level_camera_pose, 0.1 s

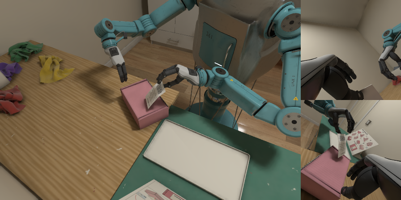R -160 521 611, 6 99 -16, 35 -17 -92, 30, tips 15 24 124, 21 69 126, 4 69 126. L 14 463 504, -90 43 -6, 42 89 18, 32, tips 15 -13 124, 21 -59 125, 4 -60 125. Base. Camera 664, -5 75 66, 100 6 0
R460630403506599484535483408030t500500500i500500500m500500500 L504616376410543494542589518032t500500500i500500500m500500500 B500500500

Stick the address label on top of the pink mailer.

Rt500499500 L500617382408538490535591523028t500499501i500505500m500505500
